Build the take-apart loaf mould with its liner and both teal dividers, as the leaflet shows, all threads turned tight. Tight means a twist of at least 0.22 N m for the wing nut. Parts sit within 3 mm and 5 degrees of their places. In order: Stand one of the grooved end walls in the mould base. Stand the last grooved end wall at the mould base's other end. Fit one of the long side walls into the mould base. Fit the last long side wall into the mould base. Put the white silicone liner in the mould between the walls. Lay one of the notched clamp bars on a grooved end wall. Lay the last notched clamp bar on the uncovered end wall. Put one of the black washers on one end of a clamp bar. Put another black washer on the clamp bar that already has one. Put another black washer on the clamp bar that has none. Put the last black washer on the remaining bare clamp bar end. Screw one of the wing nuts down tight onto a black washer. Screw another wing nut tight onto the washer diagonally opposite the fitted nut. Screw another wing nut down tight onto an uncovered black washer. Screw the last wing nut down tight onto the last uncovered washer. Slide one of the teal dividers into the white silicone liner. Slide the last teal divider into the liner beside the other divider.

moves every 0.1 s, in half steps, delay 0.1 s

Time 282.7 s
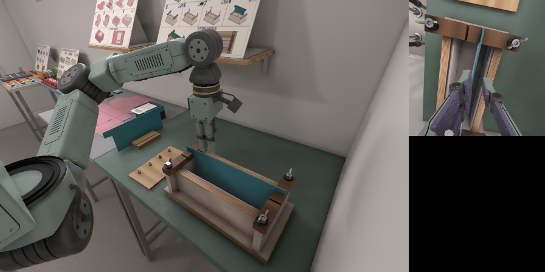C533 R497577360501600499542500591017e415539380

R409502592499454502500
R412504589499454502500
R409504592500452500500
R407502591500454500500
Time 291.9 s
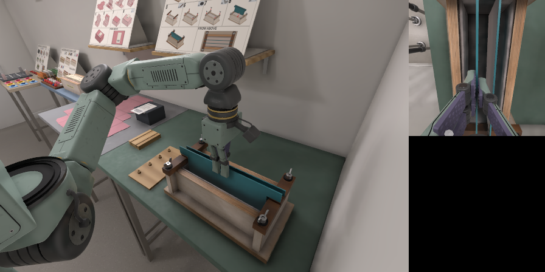C533 R507585340499600499563501578002e429541381

R500508500
R500510500
R500508500
hold
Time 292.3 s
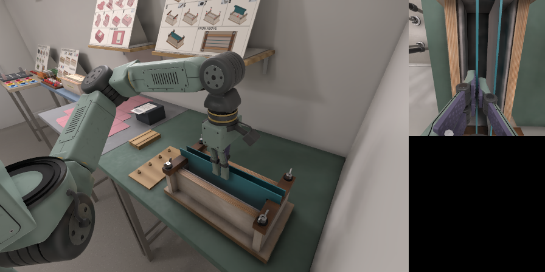C533 R507587340499600500563501578002e429542381

hold
hold
R501504498
R501508498500500500510
R500506500500500500507
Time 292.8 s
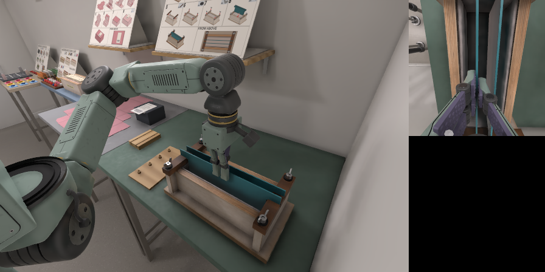C533 R507587340499600499563501578002e429542382

hold
hold
hold
hold
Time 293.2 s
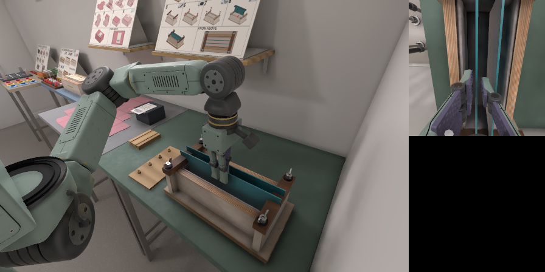C533 R507588340499600499563501578013e429542382

R500488500
R500470500
R500446500
R500426500500500500537
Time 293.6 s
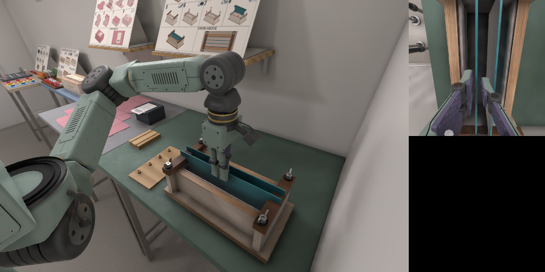C533 R507585340499600499563501578013e429541381

R498424499
R498434499
R500452500
R502470501
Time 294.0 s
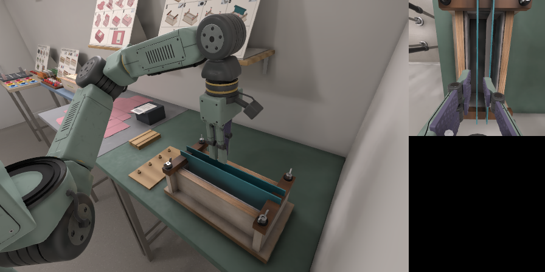C533 R507569340500600499563501578024e429534378

R502488501
R500498500
hold
hold
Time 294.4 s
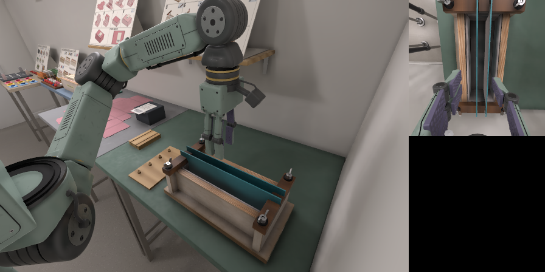C533 R507565340499600499563501578050e430533377

hold
hold
hold
hold
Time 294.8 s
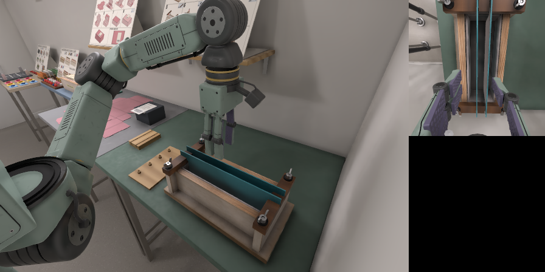C533 R507565340499600499563501578050e430533377

hold
hold
hold
hold
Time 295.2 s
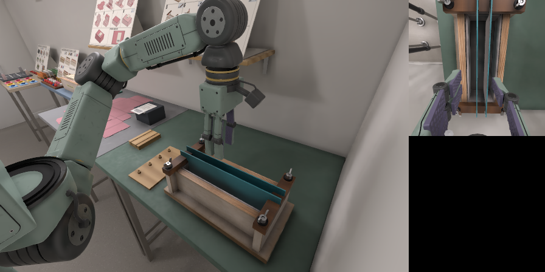C533 R507565340499600499563501578050e430533377

done
